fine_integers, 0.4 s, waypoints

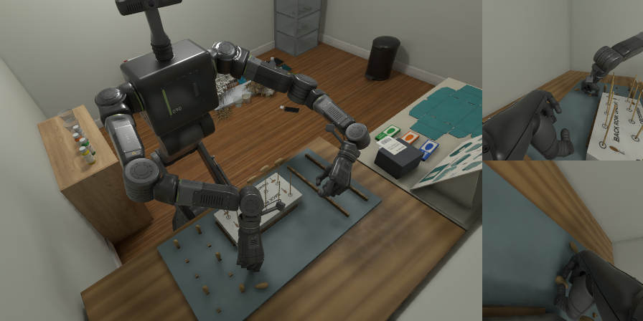R 583 -130 15, -27 -24 -93, 92 -35 -18, 4, tips 18 33 106, 19 59 107, 6 43 73, -10 40 65, -21 39 59. L 585 167 118, -26 -59 -76, -72 65 -26, 19, tips 17 -23 106, 17 -71 108, 6 -44 74, -10 -41 66, -21 -39 59. Base. Camera 929 -308 878, -59 35 -72, 60 80 -10
58326,-12985,1536,24862,17739,-5619,355,1766,3262,10608,1857,5897,10729,632,4339,7331,-999,4038,6526,-2123,3931,5872,58544,16672,11779,9349,-23815,6640,1934,1657,-2287,10618,1687,-7077,10782,637,-4364,7426,-981,-4055,6576,-2144,-3933,5935,0,0,0

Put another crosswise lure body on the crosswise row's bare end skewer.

58372,-12973,2619,24862,17740,-5624,0,1813,3905,10386,1969,5283,10528,633,4340,6919,-995,4034,6098,-2001,3987,5465,58550,16664,11779,9347,-23816,6641,1970,1651,-2282,10617,1750,-7123,10768,639,-4365,7437,-984,-4027,6529,-2079,-3935,5889,4,-4,-1
